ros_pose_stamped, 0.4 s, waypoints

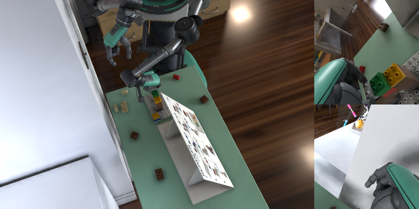R 632 -37 485, 21 16 -97, 61 -79 0, 29, tips 15 16 124, 15 77 125, 7 44 74, -10 40 66, -21 39 59. L 496 28 102, -24 -12 -96, 50 -87 -1, 13, tips 13 -28 123, 15 -67 125, 6 -44 63, -10 -43 56, -22 -42 51. Base. Camera 1466 322 1546, -52 -15 -84, -15 98 -8
right_pose: {position: {x: 0.6317, y: -0.0368, z: 0.4849}, orientation: {x: -0.938, y: -0.321, z: -0.124, w: 0.042}}
right_gripper: {position: 0.0291}
right_thumb: {thumb_x: 0.0154, thumb_y: 0.0162, thumb_z: 0.1242}
right_index: {index_x: 0.0150, index_y: 0.0772, index_z: 0.1254}
right_middle: {middle_x: 0.0066, middle_y: 0.0435, middle_z: 0.0739}
right_ring: {ring_x: -0.0102, ring_y: 0.0401, ring_z: 0.0657}
right_little: {little_x: -0.0213, little_y: 0.0391, little_z: 0.0593}
left_pose: {position: {x: 0.4956, y: 0.0275, z: 0.1016}, orientation: {x: 0.957, y: 0.255, z: -0.133, w: 0.029}}
left_gripper: {position: 0.0128}
left_thumb: {thumb_x: 0.0133, thumb_y: -0.0282, thumb_z: 0.1233}
left_index: {index_x: 0.0151, index_y: -0.0675, index_z: 0.1249}
left_middle: {middle_x: 0.0064, middle_y: -0.0445, middle_z: 0.0631}
left_ring: {ring_x: -0.0099, ring_y: -0.0429, ring_z: 0.0561}
left_little: {little_x: -0.0219, little_y: -0.0420, little_z: 0.0509}
base: {forward: 0.0000, left: 0.0000, turn_left: 0.000}

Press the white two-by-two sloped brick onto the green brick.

right_pose: {position: {x: 0.6333, y: -0.0365, z: 0.4847}, orientation: {x: -0.938, y: -0.321, z: -0.124, w: 0.043}}
right_gripper: {position: 0.0290}
right_thumb: {thumb_x: 0.0154, thumb_y: 0.0163, thumb_z: 0.1242}
right_index: {index_x: 0.0150, index_y: 0.0777, index_z: 0.1253}
right_middle: {middle_x: 0.0066, middle_y: 0.0435, middle_z: 0.0740}
right_ring: {ring_x: -0.0102, ring_y: 0.0400, ring_z: 0.0656}
right_little: {little_x: -0.0216, little_y: 0.0391, little_z: 0.0586}
left_pose: {position: {x: 0.4942, y: 0.0264, z: 0.1052}, orientation: {x: 0.957, y: 0.253, z: -0.135, w: 0.029}}
left_gripper: {position: 0.0003}
left_thumb: {thumb_x: 0.0195, thumb_y: -0.0662, thumb_z: 0.1065}
left_index: {index_x: 0.0219, index_y: -0.0284, index_z: 0.1064}
left_middle: {middle_x: 0.0064, middle_y: -0.0441, middle_z: 0.0631}
left_ring: {ring_x: -0.0101, ring_y: -0.0423, ring_z: 0.0559}
left_little: {little_x: -0.0216, little_y: -0.0420, little_z: 0.0508}
base: {forward: -0.0001, left: 0.0001, turn_left: 0.000}
